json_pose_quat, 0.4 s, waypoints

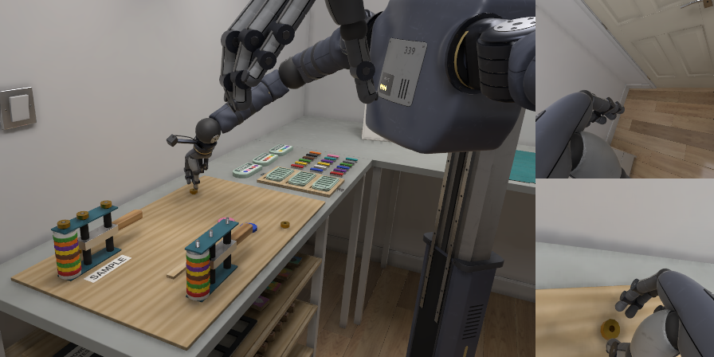R 430 -594 897, 0 0 -100, 14 -99 0, 33, tips 15 23 124, 24 71 126, 6 71 126, -10 40 66, -21 39 59. L 480 414 1362, 0 0 -100, -100 0 0, 96, tips 15 12 123, 21 -106 124, 4 -106 125, -13 -107 122, -28 -104 102. Camera 623 767 1423, -29 -89 -35, -96 29 4
{"right": {"position": [0.430, -0.594, 0.897], "rotation": [0.000, 0.998, 0.068, 0.002], "gripper": 0.033, "thumb": [0.015, 0.023, 0.124], "index": [0.024, 0.071, 0.126], "middle": [0.006, 0.071, 0.126], "ring": [-0.010, 0.040, 0.066], "little": [-0.021, 0.039, 0.059]}, "left": {"position": [0.480, 0.414, 1.362], "rotation": [0.000, 0.707, -0.707, 0.000], "gripper": 0.096, "thumb": [0.015, 0.012, 0.123], "index": [0.021, -0.106, 0.124], "middle": [0.004, -0.106, 0.125], "ring": [-0.013, -0.107, 0.122], "little": [-0.028, -0.104, 0.102]}}

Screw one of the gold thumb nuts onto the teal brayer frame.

{"right": {"position": [0.431, -0.593, 0.876], "little": [-0.021, 0.039, 0.058]}}
